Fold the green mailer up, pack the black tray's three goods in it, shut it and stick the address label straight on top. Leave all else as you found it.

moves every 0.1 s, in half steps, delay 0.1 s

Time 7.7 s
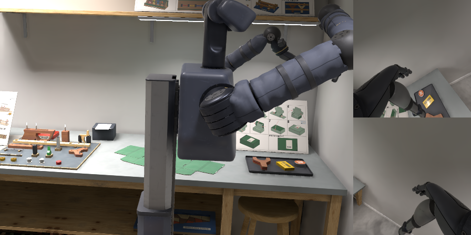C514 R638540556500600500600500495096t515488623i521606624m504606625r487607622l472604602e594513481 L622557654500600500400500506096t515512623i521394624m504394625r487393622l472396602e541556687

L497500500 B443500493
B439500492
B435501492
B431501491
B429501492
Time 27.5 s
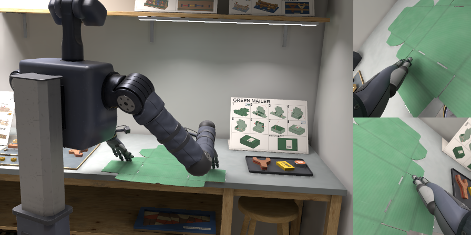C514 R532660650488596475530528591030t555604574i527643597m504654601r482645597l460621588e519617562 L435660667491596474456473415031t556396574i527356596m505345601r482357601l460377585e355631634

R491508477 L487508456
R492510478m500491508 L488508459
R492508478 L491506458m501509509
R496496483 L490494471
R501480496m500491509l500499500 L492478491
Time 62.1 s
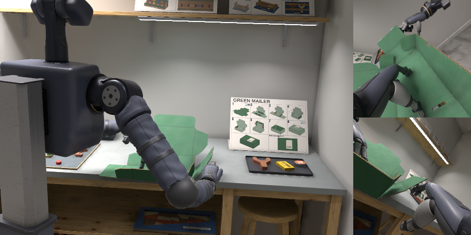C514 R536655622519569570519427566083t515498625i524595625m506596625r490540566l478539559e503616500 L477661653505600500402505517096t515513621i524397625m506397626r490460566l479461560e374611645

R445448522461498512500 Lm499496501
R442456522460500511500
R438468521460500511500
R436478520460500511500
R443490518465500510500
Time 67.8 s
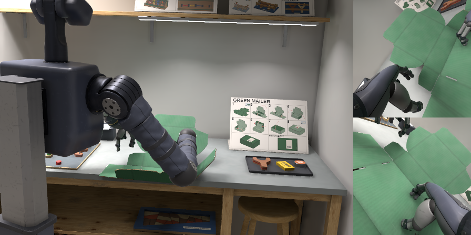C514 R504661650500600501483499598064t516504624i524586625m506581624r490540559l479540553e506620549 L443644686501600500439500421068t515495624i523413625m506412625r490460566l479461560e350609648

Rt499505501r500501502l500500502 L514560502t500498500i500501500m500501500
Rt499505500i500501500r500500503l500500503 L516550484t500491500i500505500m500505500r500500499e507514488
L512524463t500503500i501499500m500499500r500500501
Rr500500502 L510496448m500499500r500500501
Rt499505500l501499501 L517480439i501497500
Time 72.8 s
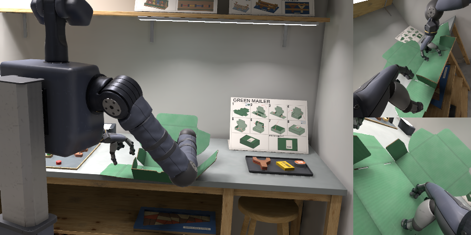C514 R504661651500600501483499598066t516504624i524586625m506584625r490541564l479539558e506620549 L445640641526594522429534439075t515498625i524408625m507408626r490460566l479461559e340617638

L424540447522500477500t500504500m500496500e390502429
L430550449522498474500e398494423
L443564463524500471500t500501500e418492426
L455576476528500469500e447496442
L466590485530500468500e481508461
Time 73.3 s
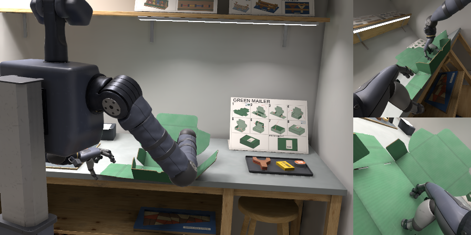C514 R504661651500600501483499598066t516504624i524586625m506585625r490541564l479539558e506620549 L426652629546579541440562448083t515502625i524405625m507404626r490460566l479461559e314617621

L475596492529502465500e510522472
L486590501524502471500e529530480
L496576507518502479500
L504564514512500486500
L507560516508500491500
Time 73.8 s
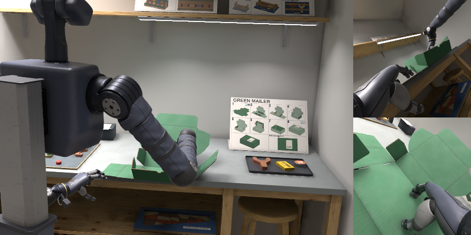C514 R504661651500600501483499598066t516504624i524586625m506585625r490541564l479539558e506620549 L421673629564553555459585465083t515502625i524405625m507404626r490460566l479461559e316622613

L507542516504500495500
hold
hold
L503502503
hold
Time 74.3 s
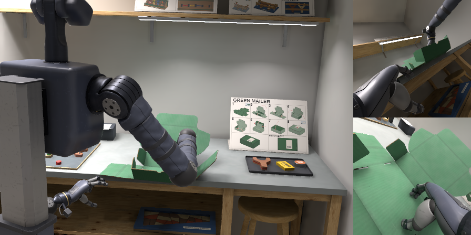C514 R504661651500600501483499598066t516504624i524586625m506585625r490541564l479539558e506620549 L422680631566550557462587468083t515502625i524405625m507404626r490460566l479461559e323626612

hold
L506504505
hold
L506504505
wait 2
R500536482
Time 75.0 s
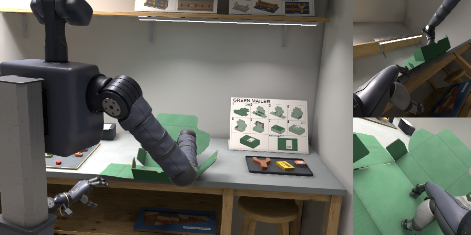C514 R504661651500600501483499598066t516504624i524586625m506585625r490541564l479539558e506620549 L422680631566550557462587468083t515502625i524405625m507404626r490460566l479461559e323626612

R497536469
R494536461
R492536460
R496536468 L502500501
hold
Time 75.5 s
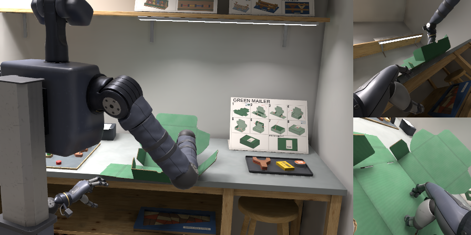C514 R503661646501600501482499598057t512515623i524586625m506589625r490541564l479539558e507621543 L422680631566550557462587468083t515502625i524405625m507404626r490460566l479461559e323626612

hold
hold
L508500528500502500500
L513496550500504500500
L515482551
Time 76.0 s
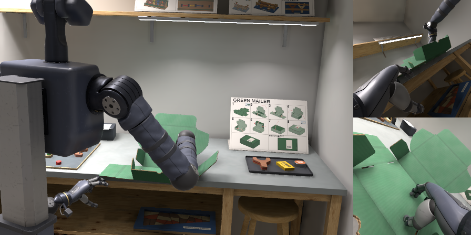C514 R503661645500600501483499598057t514514623i524586625m506588625r490541564l479539558e507621542 L423680633566550556462587468083t515502625i524405625m507404626r490460566l479461559e323626613

L515464536499502502500
L515444526496502505500
L517430520491500511500
L523424516487498515500m499499500
L529424512483500520500m499499499
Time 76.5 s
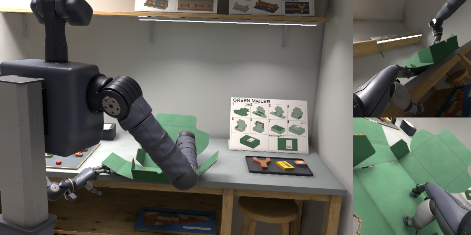C514 R503661645500600501483499598057t515514623i524586625m506588625r490541564l479539558e507621542 L426669642565554554459584466083t515502625i524405625m507405626r490460566l479461559e318620619

L538426508479500525500e489480522
L545428506477500528500e509486533
L554434504474502531500e534494544
L563442503473504532500i500498500e559498557
L570452501473506535500e584498568
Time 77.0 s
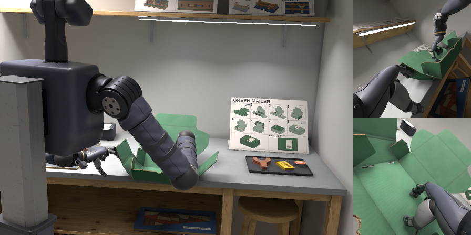C514 R503661645500600501483499598057t515514623i524586625m506587625r490541564l479539558e507621542 L435649643551576541442565452082t515502625i524406626m506404625r490460566l479461559e318616627

L574462499472506537500e604494569
L578474494472504537500i500497499e617494559
L577486492473502535500e623494543
L572500492476502532500i500496499e613492530
L555506496481502523500
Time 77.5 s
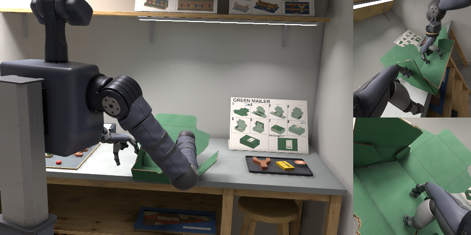C514 R503661645500600501483499598057t515514623i524586625m506587625r490541564l479539558e507621542 L452640641525595519425531442082t515502625i523406626m506404625r490460566l479461559e346615642

L494502501495500506500i502495500
L432500506509500486500i502498500m500501501
L398508503516500477500t500495501i501504501m500504501r500500499
L399516494515500479500t500487501i500510501m500507500r500500497l500500498e360490464
L422514469512500486500t501474500i499515501m500513499l501500497e399492462
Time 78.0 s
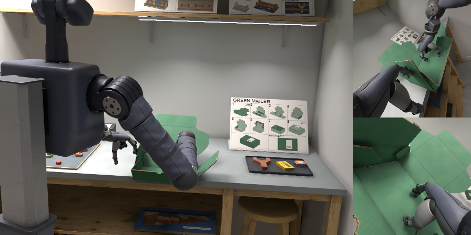C514 R503661645500600501482499598057t515514624i524586625m506587625r490541564l479539558e507621542 L446640641524595518424530442082t515501625i524404626m506405625r490460566l479461559e339614642

L450508445506500492500t501472498i499515500m500514499r500500497e441504461
L472500430501500498500t501475496i499513499m500514498r500500497l501499498
L491492433496502505500t499515500i501494499m500495501r500500502l500500502
L525474461491506514500t499523501m500491501r500500502l500500502
L554458495487510518500t499513501i501499500m500500501r500499503
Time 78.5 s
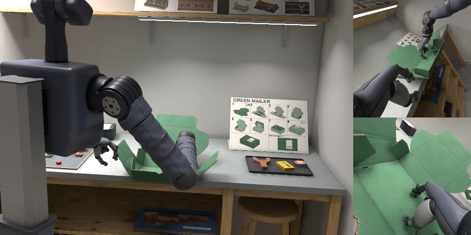C514 R503661645500600502483499598057t515514624i524586625m506588625r490541564l479539558e507621542 L433640627530593522426538444036t516472624i523422626m506421624r490460563l479460556e325616633

L567456530486518523500t500506499i500500499m501500500r500500502l500500502
L565464557488526524500t500498500i500502500m500503500e574450577
L554476582492534522500i500500499e541430579
L545486595495538519500t500496500i500504500m500504500e517426567
L539494597497538516500t501491499i500505500m500504499r500500499l500500499e510430553
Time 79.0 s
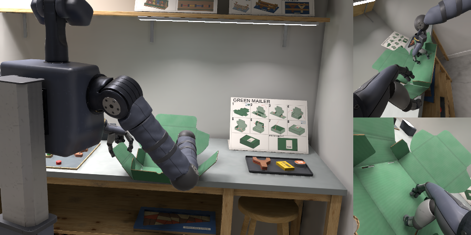C514 R503661645500600502483499598057t515514624i524586625m506587625r490541564l479539558e507621542 L446631634514598510411517458057t515489625i524417625m506417625r491460566l479461560e345608648

L537498590498540514500t500498500m500503500r499500500l500501500e514438543
L531504578498540512500t500495499i500503500m500503499l501500500
L529506568501540508500t500486498i500508499m500509499r500500498l500500498
L525510557503540505500t500498500i500501500m500501500r500499500l500499500
L523512550505542504500t500490499i500506500m500505500r500499498l500500499
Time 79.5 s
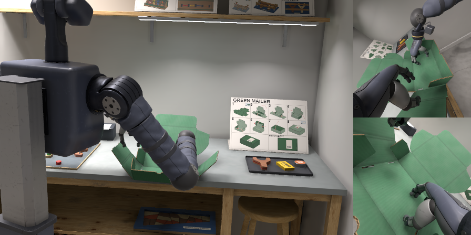C514 R503661645500600501483499598057t515514624i524586625m506587625r490541564l479539558e507621542 L454630656504600506400505493041t515480624i524424625m506424624r490460566l479461559e349593659

L523514548506542502500t500505501i500500501m500500501r500500501l500500501
L523512548506540502500t500502500i500503500m500503500
L522514545505540504500t500499500
L521514544505540504500t500501500i500501500m500501500
L515510528502526501500
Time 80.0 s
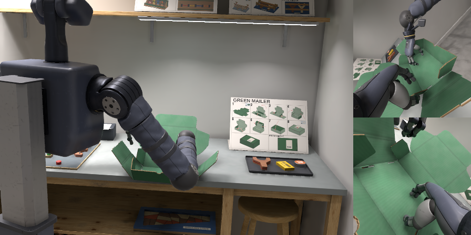C514 R503661645500600501483499598057t515514624i524586625m506587625r490541564l479539558e507621542 L459633669504600509405501530035t515478624i524428625m506427625r490460566l478461559e358589661

hold
hold
hold
L503520505502500501500
L506538508t500496500i500503500m500502500
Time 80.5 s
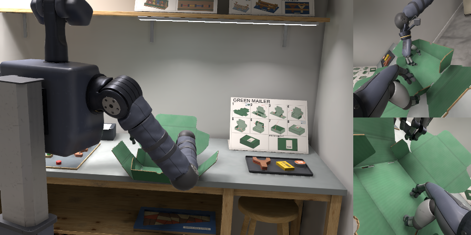C514 R503661645500600501483499598057t515514623i524586625m506587625r490541564l479539558e507621542 L460634672505599509409501541035t515478624i524428625m506428625r490460566l478461559e362588662

L506546508t500498500m500503500
L505544509t500497500m500501500
L505544509t500491498i500505499m500504499r500500498l501500498
L505542509t500499500i500502500m500501500r500500501l501500500
L506528505t500493499i500504499m500504499r500500499l500500499
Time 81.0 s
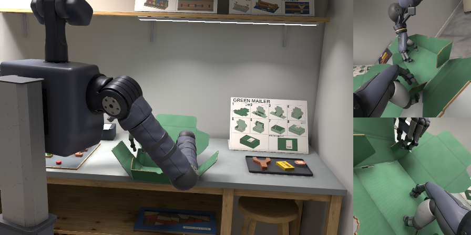C514 R503661645500600501483499598057t515514623i524586625m506587625r490541564l479539558e507621542 L461644674505599509409500541028t515474624i524432625m506430625r490460565l479461559e363593659

L505512504t500502501i500499500m500500501r500500501l500500501
Lt500494499i500503499m500503499r500500499l500500499
Lt500500501i500502501m500502501r500500501l500500501
Lt500498501m500504501
Lt500499501i500503501m500503501
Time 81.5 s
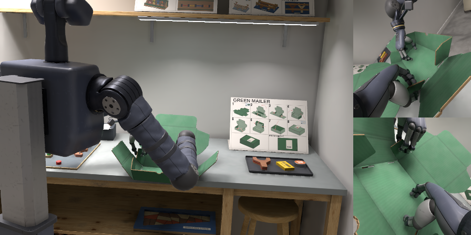C514 R503661645500600501483499598057t515514623i524586625m506587625r490541564l479539558e507621542 L461647674505599510409500541019t515468623i524436625m506434624r490460565l479461558e364594659

Lt500497500i500505500m500505500
Lt500496500i500506500m500506500
Lt500496500i500506500m500505500
Lt500496500i500506500m500505500
Lt500496500i500506500m500506500
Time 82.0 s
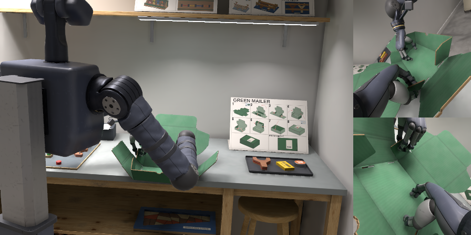C514 R503661645500600501483499598057t515514623i524586625m506587625r490541564l479539558e507621542 L461647674505599510409500541009t515465624i524442626m506441626r490460566l478461559e364594659

Lt500496500i500506500
Lt500496500i500503499m500506500
Lt500494498i499504498m500502498r500500499
Lt501487495i498507497m499504497r500500497l501500498
Lt502480491i498507496m499506495
